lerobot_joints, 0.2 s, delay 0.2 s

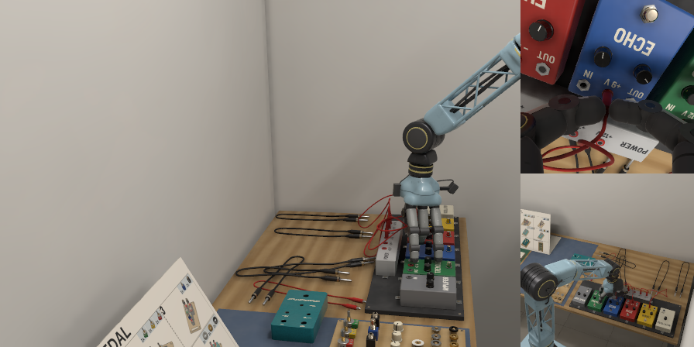R joints 14 9 2 123 1 44 -132, 563 -106 78, 7 0 -100, -49 87 -4, 2, tips 0 -14 159, 30 95 176, 0 12 160, -30 96 176. Torso joints 320. Base. Camera 241 1500 722, 41 -87 -27, -91 -41 -5
{"j1.pos": 13.8, "j2.pos": 8.9, "j3.pos": 1.6, "j4.pos": 122.5, "j5.pos": 0.8, "j6.pos": 44.4, "j7.pos": -132.4, "grip.pos": 2, "thumb_x.pos": 0.0, "thumb_y.pos": -14.0, "thumb_z.pos": 158.6, "index_x.pos": 30.3, "index_y.pos": 95.3, "index_z.pos": 175.8, "middle_x.pos": 0.0, "middle_y.pos": 11.6, "middle_z.pos": 159.9, "ring_x.pos": -30.3, "ring_y.pos": 95.9, "ring_z.pos": 175.8, "t1.pos": 319.7, "forward.pos": 0.0, "left.pos": 0.0, "turn_left.pos": 0.0}

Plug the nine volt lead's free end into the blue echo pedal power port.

{"j1.pos": 13.8, "j2.pos": 8.3, "j3.pos": 1.6, "j4.pos": 121.6, "j5.pos": 0.8, "j6.pos": 46.2, "j7.pos": -132.3, "grip.pos": 9, "thumb_x.pos": 0.0, "thumb_y.pos": -19.1, "thumb_z.pos": 157.7, "index_x.pos": 30.3, "index_y.pos": 123.0, "index_z.pos": 158.0, "middle_x.pos": 0.0, "middle_y.pos": 18.0, "middle_z.pos": 160.1, "ring_x.pos": -30.3, "ring_y.pos": 123.4, "ring_z.pos": 158.2, "t1.pos": 319.8, "forward.pos": 0.1, "left.pos": 0.0, "turn_left.pos": 0.0}
